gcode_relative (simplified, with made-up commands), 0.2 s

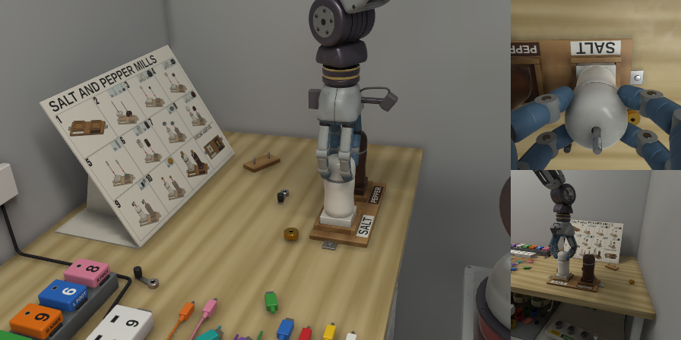R 611 -197 975, 0 0 -100, -1 100 0, 35, tips 19 -25 146, 18 26 146, -18 26 146, -18 -25 147. Base. Camera 435 616 1376, 34 -83 -44, -93 -36 -6

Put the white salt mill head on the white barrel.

G91 G1 X0.0 Y0.0 Z0.0 A0.0 B0.0 C0.0 S38.0
M100 (thumb) 0.2 -6.9 1.2
M100 (index) 0.0 8.9 1.3
M100 (middle) 0.0 8.1 1.0
M100 (ring) 0.0 -9.1 0.5
